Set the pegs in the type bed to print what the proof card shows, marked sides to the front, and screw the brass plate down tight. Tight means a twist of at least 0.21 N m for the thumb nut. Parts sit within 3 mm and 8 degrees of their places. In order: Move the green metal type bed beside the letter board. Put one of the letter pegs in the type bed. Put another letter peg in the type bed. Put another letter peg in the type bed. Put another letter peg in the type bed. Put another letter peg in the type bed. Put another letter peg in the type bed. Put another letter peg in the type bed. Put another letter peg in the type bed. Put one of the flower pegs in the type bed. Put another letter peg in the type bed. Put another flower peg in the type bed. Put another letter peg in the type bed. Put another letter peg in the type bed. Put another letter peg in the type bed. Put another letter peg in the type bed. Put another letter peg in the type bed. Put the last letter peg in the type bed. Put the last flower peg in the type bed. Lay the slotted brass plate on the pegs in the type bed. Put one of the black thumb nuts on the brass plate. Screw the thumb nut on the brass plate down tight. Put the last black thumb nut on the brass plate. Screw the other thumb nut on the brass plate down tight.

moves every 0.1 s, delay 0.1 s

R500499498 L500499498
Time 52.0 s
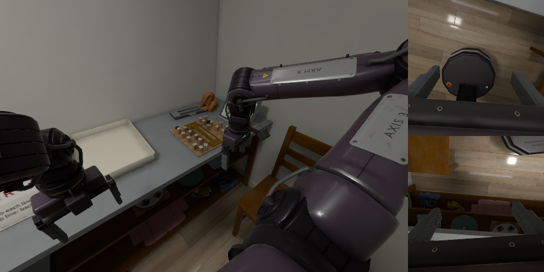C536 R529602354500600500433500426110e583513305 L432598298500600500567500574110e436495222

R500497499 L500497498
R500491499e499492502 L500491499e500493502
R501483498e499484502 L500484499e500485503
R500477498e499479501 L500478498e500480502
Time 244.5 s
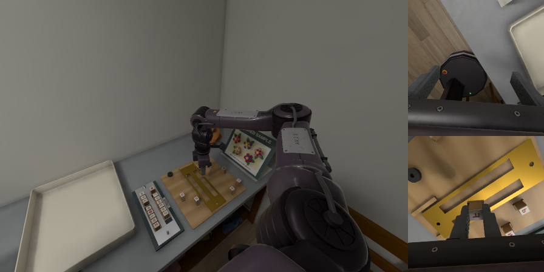C536 R493644374500600500499500400019e556555342 L382598242500600500501500600110e404508172

R441500481500531500500e446488510
R441499481500531500500e446491506
R441498480501531501500e445493502
R443500479500531501500e444498498
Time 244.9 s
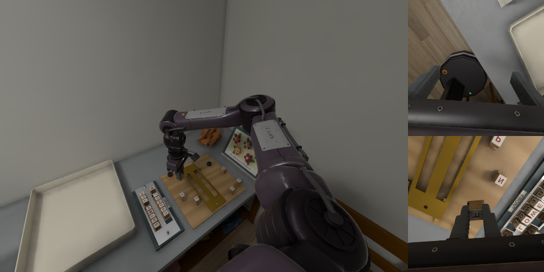C536 R470643368500600500459500409019e540551345 L382598242500600500501500600110e404509172

R445503479500530501500e447505495
R452509480500527501500
R462515484501521500500
R477514490500513500500
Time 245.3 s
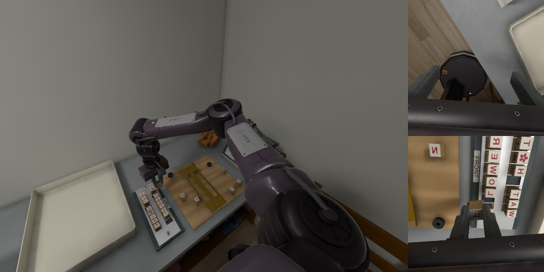C536 R446649359501600500423501436019e514555343 L382599242500600500501500600110e404509172

R489508494500507501500
R498504497
hold
hold
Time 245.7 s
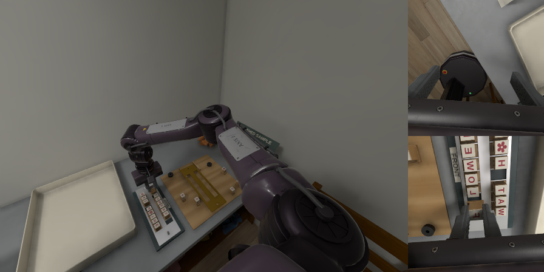C536 R443651357500600500419500441019e511557342 L382599242500600500501500600110e404509172

R501499500
hold
hold
R502499500
hold
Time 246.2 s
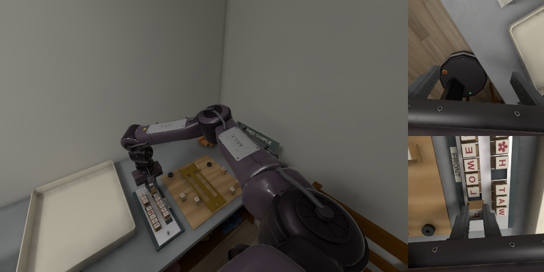C536 R443651358500600500419500441019e511557342 L382599242500600500501500600110e404509172

R502499500
hold
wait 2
R501502499
R502506499500501500500
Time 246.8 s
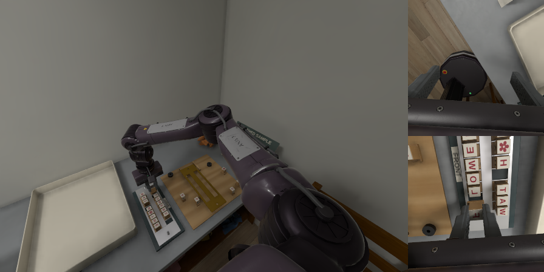C536 R443651358500600500419500441019e511557342 L382599242500600500501500600110e404509172

R502510499
R501513499
R501513499
R501511500
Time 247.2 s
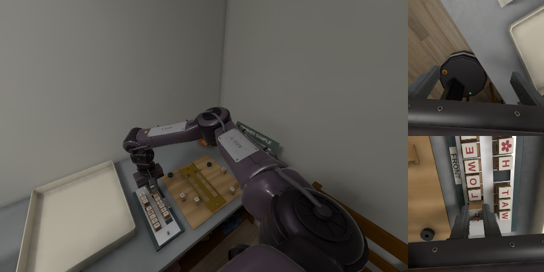C536 R443656358500600500419500442019e510560342 L382599242500600500501500600110e404509172

R501509500
R501507499
R501505498
R501505499
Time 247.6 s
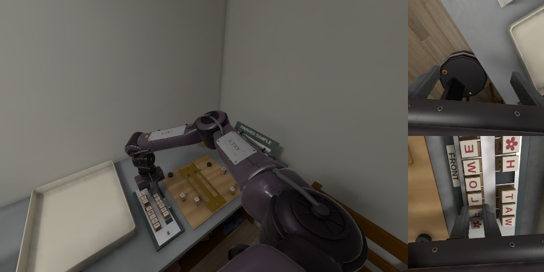C536 R443660358500600500419500442019e510562342 L382599242500600500501500600110e404509172

hold
hold
R501499499500500500511
hold
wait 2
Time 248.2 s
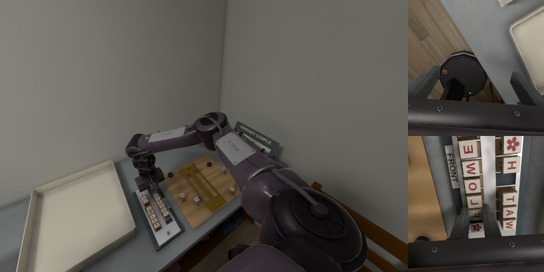C536 R443661358500600500419500442019e509562342 L382599242500600500501500600110e404509172

hold
hold
R501498500
R501493500
R503486500500499500500
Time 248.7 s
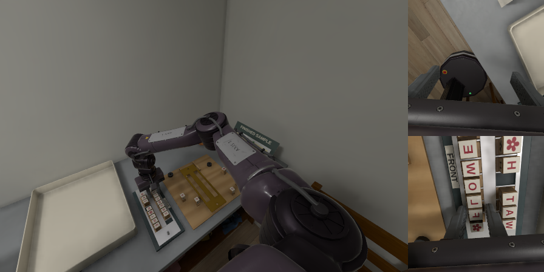C536 R443661358500600500419500442030e510561342 L382599242500600500501500600110e404509172

R509476502500496500500e507484504
R517470505500492500500
R531477510500486500500
R544490514500480500500
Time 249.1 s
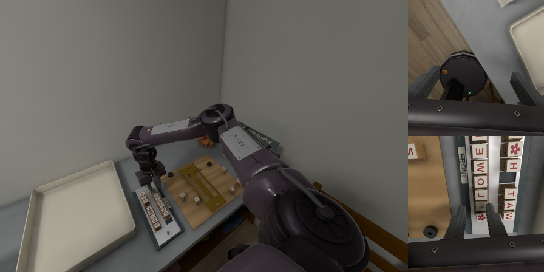C536 R447651359500600500423500437030e515555343 L382598242500600500501500600110e405508172

R554497516500475500500
R559499517500472500500
R560499515500472500500
R560499513500472499500e546496496
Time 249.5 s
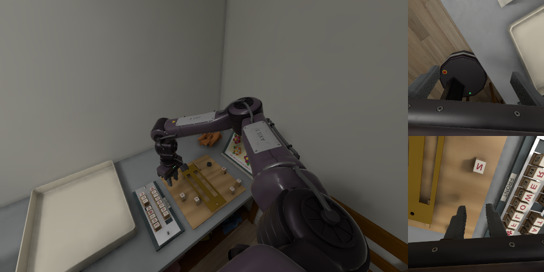C536 R472649367500600500455500411030e541552345 L382598242500600500501500600110e404508172

R560499511500471499500e544498493
R560499510500471500500e546502489
R560500509500472500500
R560500507500472499500
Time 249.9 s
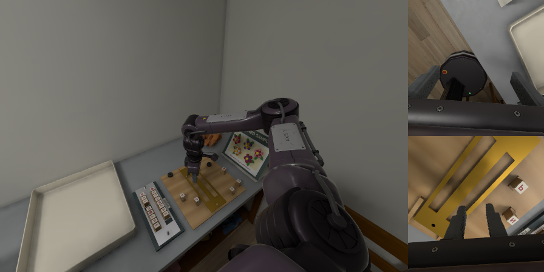C536 R498649372499600500496500400030e563553340 L382598242500600500501500600110e404509172

R560499505500471499500
R559500504500471500500
R558500502500471500500
R556501501500472499500
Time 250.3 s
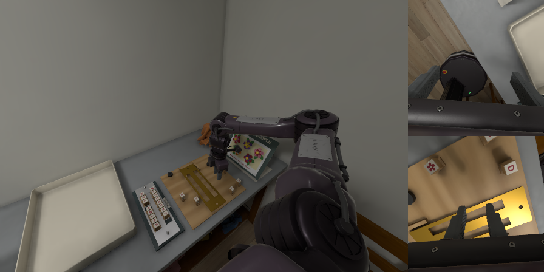C536 R524649374499600500539500408030e582560329 L382598242500600500501500600110e404508172

R548505500501476499500e523507479 Le499500504
R538509499501481499500e516500485
R524509499500488499500
R511506499500494500500
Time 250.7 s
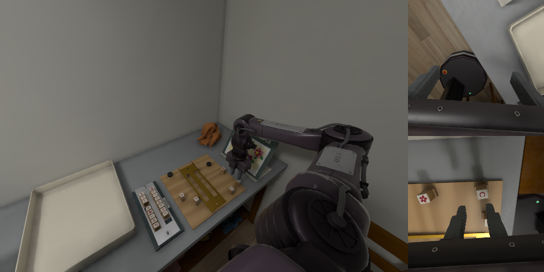C536 R543652374500600500566500425030e589562321 L382598243500600500501500600110e403508172

hold
R501500499
R500499499
hold
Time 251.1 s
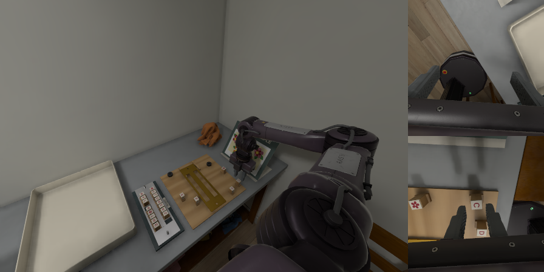C536 R545653374500600500569500427030e590562321 L382598243500600500501500600110e404508172

hold
hold
hold
R499499498
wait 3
R500502499
R501506499500501500500
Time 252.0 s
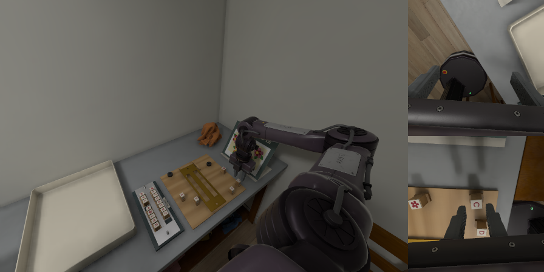C536 R544653374500600500569500427030e590562321 L382598243500600500501500600110e404508172

R501510499
R501513498
R501513499
R500511499
